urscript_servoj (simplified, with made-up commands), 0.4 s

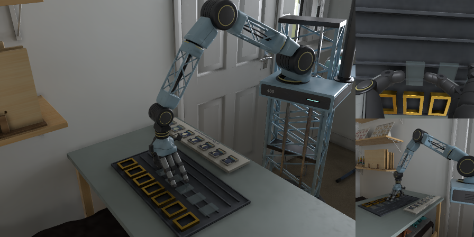R joints 24 56 2 92 -3 32 -94, 722 -278 19, 0 0 -100, 28 96 0, 42, tips 0 -34 158, 30 124 157, 0 32 160, -30 123 159. Torso joints 577. Base. Camera 1634 594 882, -68 -59 -43, -64 77 -3
servoj([0.4249, 0.9712, 0.0384, 1.6110, -0.0598, 0.5597, -1.6427])
rq_move(184)
set_thumb([0.000, -0.034, 0.158])
set_index([0.030, 0.124, 0.157])
set_middle([0.000, 0.032, 0.160])
set_ring([-0.030, 0.123, 0.159])
set_torso([0.577])
set_base([0.000, 0.000, 0.0000])

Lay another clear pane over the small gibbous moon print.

servoj([0.4251, 0.9705, 0.0385, 1.6125, -0.0598, 0.5584, -1.6427])
rq_move(201)
set_thumb([0.000, -0.028, 0.158])
set_middle([0.000, 0.027, 0.160])
set_ring([-0.030, 0.125, 0.156])
set_base([0.000, 0.000, -0.0004])
